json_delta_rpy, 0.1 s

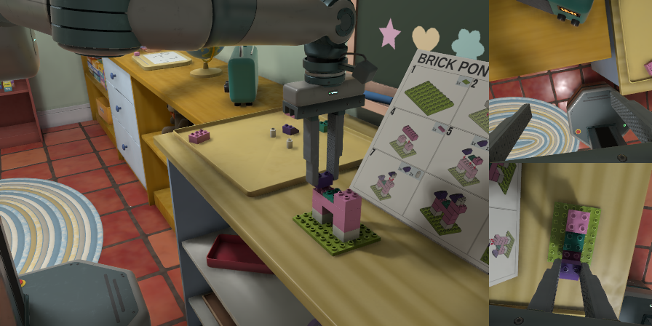R 540 -611 91, 0 0 -100, -100 -1 0, 30. L 489 183 317, 0 0 -100, 0 -100 0, 128. Base. Camera 133 -1222 442, 36 84 -41, 91 -41 -5

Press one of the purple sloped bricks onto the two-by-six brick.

{"right": {"grip": 0.00}}
